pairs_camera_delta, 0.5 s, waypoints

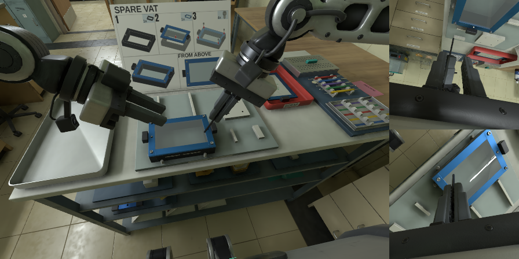R 49 -33 363, -42 64 65, -89 -44 -14, 3. L -72 -31 324, 75 31 58, -18 -76 63, 24. Base. Head -10 50. Camera 412, 0 -64 -77

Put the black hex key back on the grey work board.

R: position x=+0 y=-14 z=-14 rotation rx=+8.7 ry=-29.6 rz=+1.2 grip=-3 | L: position x=+69 y=-9 z=+8 rotation rx=+0.1 ry=-0.3 rz=+0.2 | base forward=+0 left=+0 turn_left=+0.0
